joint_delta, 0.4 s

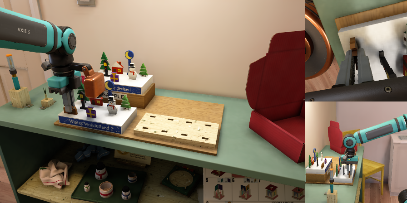R joints 16 -14 123 0 71 98, 475 -122 65, 0 0 -100, 91 -41 0, 7. Camera -290 -325 454, 89 -9 -45, -10 -99 -1

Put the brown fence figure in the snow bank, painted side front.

R500500502500498500517
